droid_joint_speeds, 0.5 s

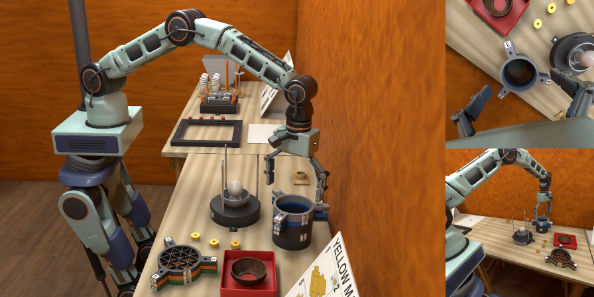R joints 24 57 -1 61 1 63 99, 613 -271 152, -1 1 -100, -83 56 1, 138. Torso joints 418. Base. Camera 505 -1315 718, -7 92 -39, 100 7 -1

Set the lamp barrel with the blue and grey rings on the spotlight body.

[0.00, 0.04, 0.00, -0.01, 0.01, -0.03, -0.01, 0.00, 0.000, 0.000, 0.000, 0.000]
